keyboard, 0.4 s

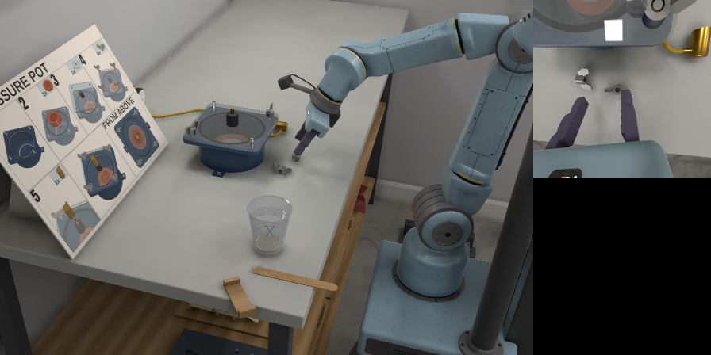R 95 678 1203, -46 89 4, 8 0 100, 51. Camera 732, 2 55 84, 100 -3 0

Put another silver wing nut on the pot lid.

> d9 r1 w6 e11 j1
